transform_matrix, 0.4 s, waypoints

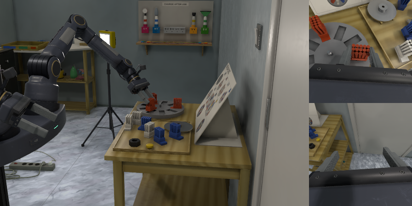R 374 -305 248, 82 27 -50, 31 -95 0, 110. L 448 506 81, 69 -27 -67, -36 -93 0, 40. Base. Camera 879 -1098 591, -24 92 -30, 97 25 0
right matrix: 0.478 0.311 0.821 0.374 0.153 -0.950 0.271 -0.305 0.865 -0.003 -0.502 0.248; gripper: 0.110
left matrix: 0.627 -0.362 0.690 0.448 -0.240 -0.932 -0.271 0.506 0.741 0.004 -0.671 0.081; gripper: 0.040
base: 0.000 0.000 0.000

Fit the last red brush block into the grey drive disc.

right matrix: 0.479 0.311 0.821 0.374 0.153 -0.950 0.271 -0.305 0.865 -0.004 -0.502 0.248
left matrix: 0.619 -0.370 0.693 0.448 -0.247 -0.929 -0.275 0.505 0.745 -0.001 -0.667 0.077; gripper: 0.001
